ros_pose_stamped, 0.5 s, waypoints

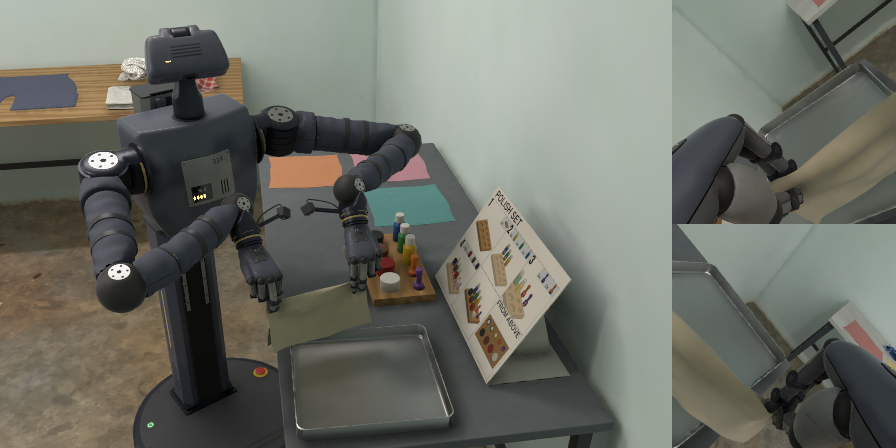R 432 -27 167, 17 -4 -99, 98 -11 17, 0, tips 11 40 123, 24 45 124, 5 53 123, -10 43 56, -22 42 51. L 484 164 165, 16 -5 -99, -90 41 -17, 0, tips 17 -35 124, 24 -49 125, 7 -48 126, -10 -43 56, -22 -42 51. Base. Camera 1489 -617 1070, -70 50 -50, 59 81 -1
right_pose: {position: {x: 0.4317, y: -0.0271, z: 0.1665}, orientation: {x: 0.743, y: 0.664, z: 0.047, w: 0.072}}
right_gripper: {position: 0.0000}
right_thumb: {thumb_x: 0.0113, thumb_y: 0.0402, thumb_z: 0.1225}
right_index: {index_x: 0.0238, index_y: 0.0454, index_z: 0.1240}
right_middle: {middle_x: 0.0050, middle_y: 0.0528, middle_z: 0.1232}
right_ring: {ring_x: -0.0097, ring_y: 0.0428, ring_z: 0.0562}
right_little: {little_x: -0.0219, little_y: 0.0416, little_z: 0.0508}
left_pose: {position: {x: 0.4839, y: 0.1642, z: 0.1646}, orientation: {x: -0.540, y: 0.837, z: -0.063, w: 0.055}}
left_gripper: {position: 0.0000}
left_thumb: {thumb_x: 0.0168, thumb_y: -0.0348, thumb_z: 0.1242}
left_index: {index_x: 0.0244, index_y: -0.0492, index_z: 0.1251}
left_middle: {middle_x: 0.0074, middle_y: -0.0477, middle_z: 0.1258}
left_ring: {ring_x: -0.0101, ring_y: -0.0430, ring_z: 0.0558}
left_little: {little_x: -0.0220, little_y: -0.0422, little_z: 0.0507}
base: {forward: 0.0000, left: 0.0000, turn_left: 0.000}

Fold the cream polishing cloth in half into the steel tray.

right_pose: {position: {x: 0.4305, y: -0.0271, z: 0.1674}, orientation: {x: 0.743, y: 0.664, z: 0.046, w: 0.070}}
right_thumb: {thumb_x: 0.0208, thumb_y: 0.0774, thumb_z: 0.1008}
right_index: {index_x: 0.0155, index_y: 0.0270, index_z: 0.1134}
right_middle: {middle_x: 0.0050, middle_y: 0.0366, middle_z: 0.1136}
right_ring: {ring_x: -0.0107, ring_y: 0.0425, ring_z: 0.0557}
right_little: {little_x: -0.0215, little_y: 0.0414, little_z: 0.0510}
left_pose: {position: {x: 0.4828, y: 0.1638, z: 0.1651}, orientation: {x: -0.544, y: 0.835, z: -0.063, w: 0.056}}
left_thumb: {thumb_x: 0.0168, thumb_y: -0.0534, thumb_z: 0.1178}
left_index: {index_x: 0.0213, index_y: -0.0405, index_z: 0.1213}
left_middle: {middle_x: 0.0050, middle_y: -0.0386, middle_z: 0.1204}
left_ring: {ring_x: -0.0102, ring_y: -0.0427, ring_z: 0.0558}
left_little: {little_x: -0.0211, little_y: -0.0404, little_z: 0.0522}
base: {forward: -0.0001, left: 0.0000, turn_left: 0.000}
